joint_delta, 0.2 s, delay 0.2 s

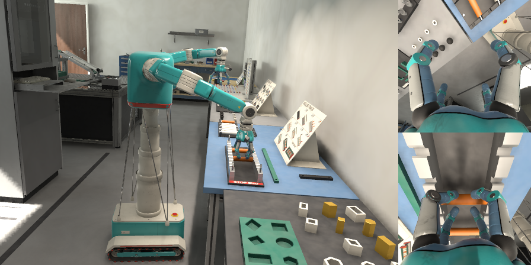R joints 52 78 -72 70 97 -67 -124, 451 -577 62, 0 1 -100, -58 81 1, 35, tips 0 -24 122, 24 0 122, 0 25 122, -25 0 122. L joints 79 71 -62 97 -82 97 -48, 474 331 287, 0 0 -100, -4 -100 0, 116, tips 0 64 124, 64 0 124, 0 -64 124, -64 0 124. Torso joints 484. Base. Camera 70 -1944 559, 12 95 -27, 99 -11 6

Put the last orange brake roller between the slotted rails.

R520624531690508454590506t500496501i502500501m500503501r497500501 L461425474478441449380474t500489500i483500500m500517500r517500500 B500500500
